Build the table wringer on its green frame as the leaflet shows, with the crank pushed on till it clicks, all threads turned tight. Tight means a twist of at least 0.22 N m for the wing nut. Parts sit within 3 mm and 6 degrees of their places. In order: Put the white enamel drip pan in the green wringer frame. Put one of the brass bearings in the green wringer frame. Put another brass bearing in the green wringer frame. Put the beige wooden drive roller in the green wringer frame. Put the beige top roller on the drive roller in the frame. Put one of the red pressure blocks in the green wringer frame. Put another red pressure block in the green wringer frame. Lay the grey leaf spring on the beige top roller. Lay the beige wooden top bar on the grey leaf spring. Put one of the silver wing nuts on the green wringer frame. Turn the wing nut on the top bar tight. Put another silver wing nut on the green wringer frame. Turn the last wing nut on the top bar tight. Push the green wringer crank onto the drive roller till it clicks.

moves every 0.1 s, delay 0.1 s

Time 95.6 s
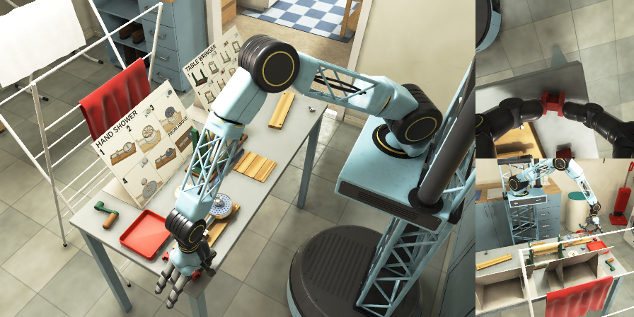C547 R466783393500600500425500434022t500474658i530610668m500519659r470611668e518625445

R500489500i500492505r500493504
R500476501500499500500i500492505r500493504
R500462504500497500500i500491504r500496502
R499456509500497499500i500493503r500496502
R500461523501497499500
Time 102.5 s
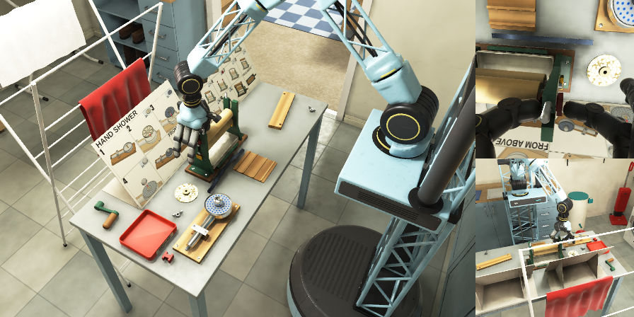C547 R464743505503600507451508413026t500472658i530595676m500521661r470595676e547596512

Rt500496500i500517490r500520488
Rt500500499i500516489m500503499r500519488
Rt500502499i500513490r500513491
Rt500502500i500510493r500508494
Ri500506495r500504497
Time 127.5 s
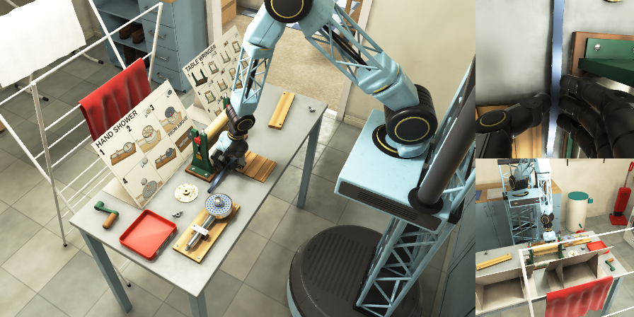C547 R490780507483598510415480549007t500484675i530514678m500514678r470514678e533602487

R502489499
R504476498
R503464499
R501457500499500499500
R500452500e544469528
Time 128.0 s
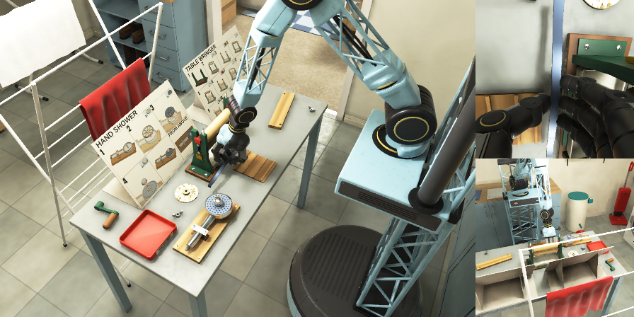C547 R491769507482598510416480549007t500484675i530514678m500514678r470514678e540594489

R500449501
R499448500499500499500
R499448500
R499448501
R499448502499500499500
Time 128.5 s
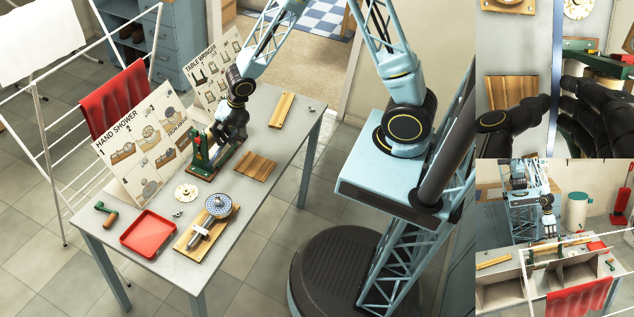C547 R491741507484598509415481550007t500484675i530514678m500514678r470514678e564578498

R495450509
R491455518499500498500
R486465530
R481475539499500499500
R479484544
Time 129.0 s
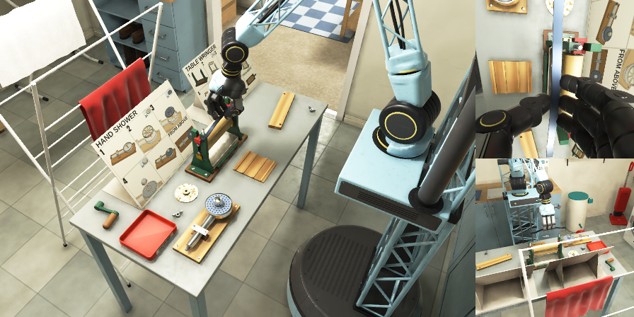C547 R487718516485599509415483550007t500484675i530514678m500514678r470514678e581571499

R480492542499500499500e493512526
R487508527
R495523512
R499526501
R500520499
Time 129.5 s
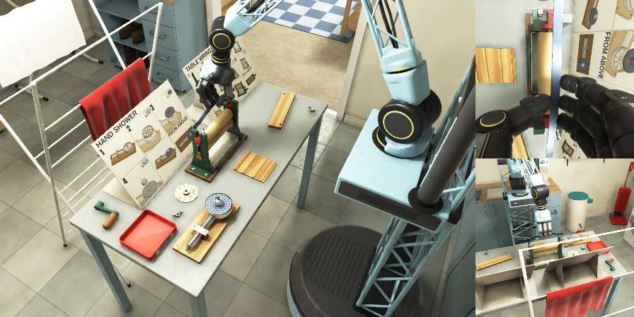C547 R480721531487599507415485550007t500484675i530514678m500514678r470514678e576577511

R500512499
R501506500
hold
hold
R500499500
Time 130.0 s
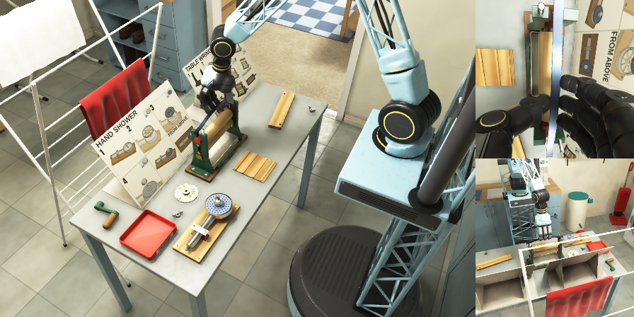C547 R480726531486599508415484550007t500484675i530514678m500514678r470514678e572579512

hold
R500500500
R500505500499499499500
R499511500
R499515501
R500516500
R500512499
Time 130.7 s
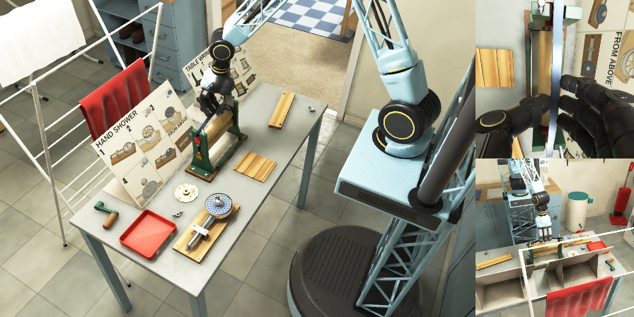C547 R479730531487599507414486549007t500484675i530514678m500514678r470514678e570581514

R500508500
R501505500
R501503500
hold
hold
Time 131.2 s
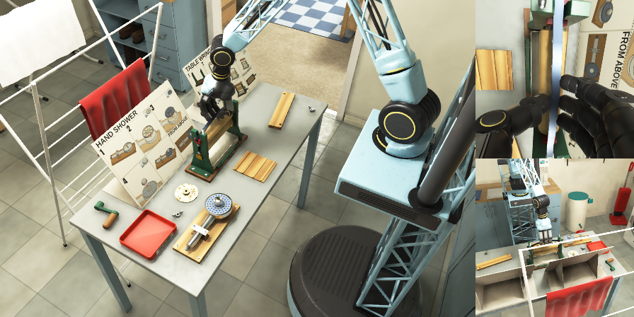C547 R479735531487599507414486549007t500484675i530514678m500514678r470514678e567583514

R500499500
hold
hold
R500500500t500509497i500495498m500494498r500495498
Rt500502500i500499500m500499500r500499500
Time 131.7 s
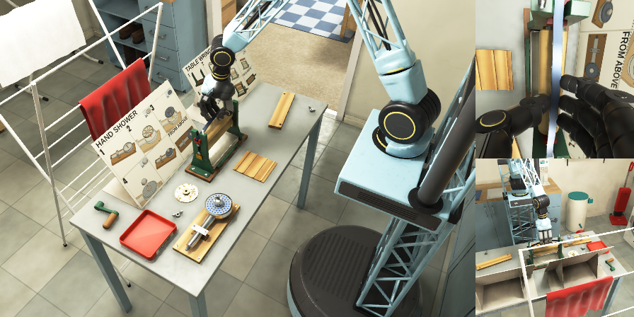C547 R479735531487599507414486549007t500484676i530514678m500514678r470514678e567583514

Rt500499500i500501500m500501500r500501500
hold
Ri500501500m500501500r500501500
Rt500499500i500501500m500501500r500501500
Rt500497500i500504500m500504500r500504500
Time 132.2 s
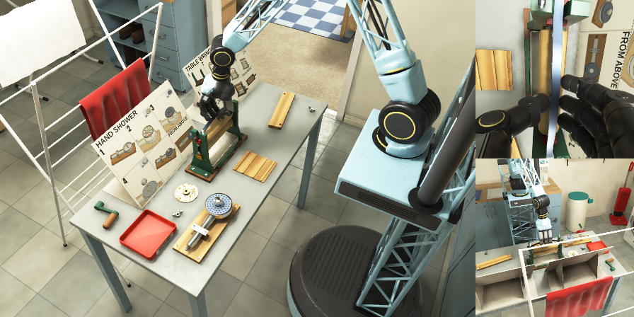C547 R479735531487599507414486549010t500482676i530516678m500516678r470515678e567583514

Rt500492500i500507500m500508500r500508500
hold
hold
Rt500498500i500502500
hold
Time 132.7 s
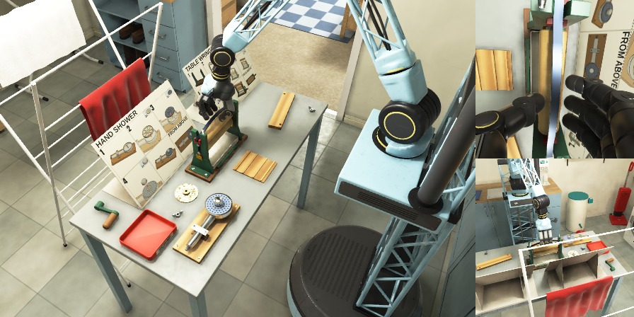C547 R479735531487599507414486549026t500474676i530523678m500524679r470523678e567583514

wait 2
R501485501500499499500t500498500i500502500m500501500r500502500
R503469503t500495500i500505500m500505500r500505500
R511460510499498499500t500492500i500509500m500508500r500508500
R520462518499498498500t500489500i500511500m500511500r500510500
R530476528499498498500t500488500i500511500m500512500r500512500
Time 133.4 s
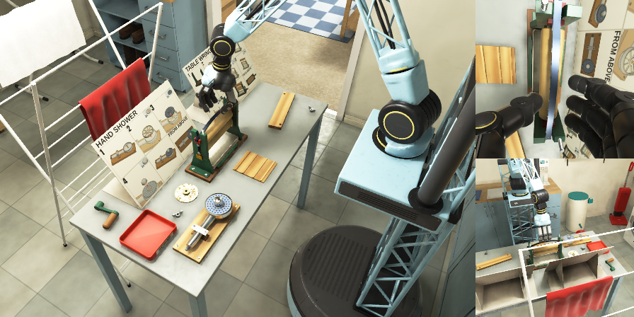C547 R483722534488599506413487547037t500469676i530529678m500529679r470529678e578577512

R537493533499497498500t500488500i500511500m500512500r500512500e527493511
R541506536499498498500t500488500i500511500m500511500r500511500e523498516
R541512537499498498500
R540513535
R540513535500498498500
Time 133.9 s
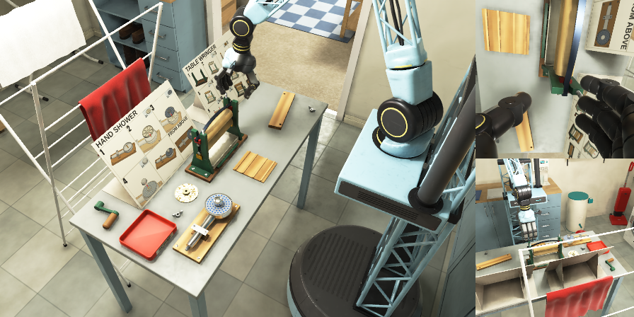C547 R501720550491599504411490544066t500455676i530544678m500544679r470544679e588575518

R540513536500498498500
R540514535499498498500
R540514535
R539515535500498499500
R538520533500498498500e514509523
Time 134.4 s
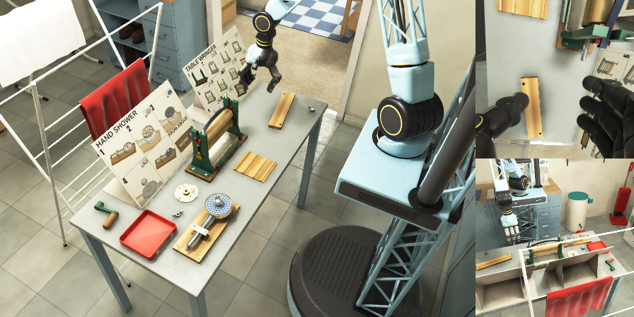C547 R525729571493600503409493541069t500452676i530545678m500545679r470545678e599577528

R536525531500498498500
R533532529500498498500
R529538526500498498500
R522544520500498499500
R517548516500498499500
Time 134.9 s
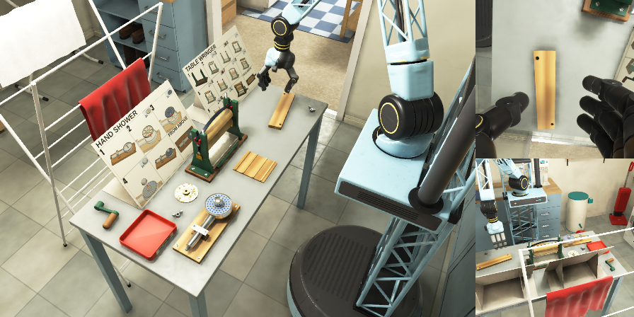C547 R543746587496600501407496537069t500452676i530545678m500545679r470545678e602587545

R512550510500498498500
R507550505500498498500
R503541502
R501528501501499500500
R500515499
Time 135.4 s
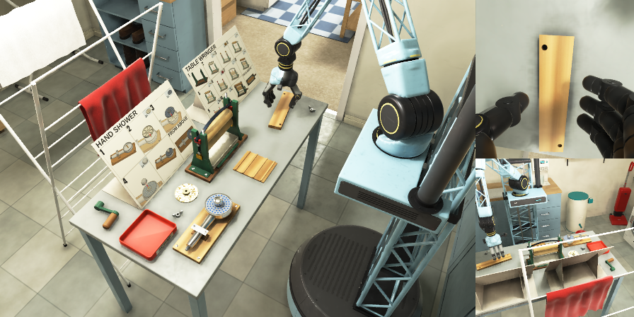C547 R548769591498600500406498534069t500452676i530545678m500545679r470545678e595600556

R500507499
hold
hold
hold
R501508506
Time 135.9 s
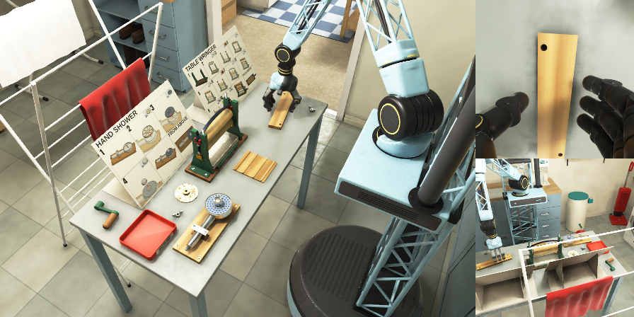C547 R548773591498600501406498534069t500452676i530545678m500545679r470545678e593602558

R502516511
R503518512
R504515511
R504512509500500500500
R503511507
